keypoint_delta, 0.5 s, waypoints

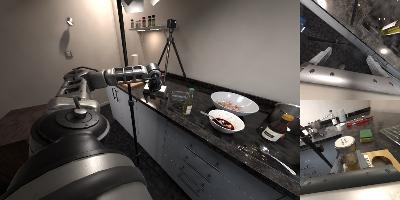R 532 406 -399, 76 31 58, 61 0 -80, 38. L 39 327 494, 11 95 29, 93 0 -36, 109. Base. Head 55 32. Camera 474, 0 53 85, 100 0 0

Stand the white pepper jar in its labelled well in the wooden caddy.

R500511500503501496497501505 L500500500 B500500500
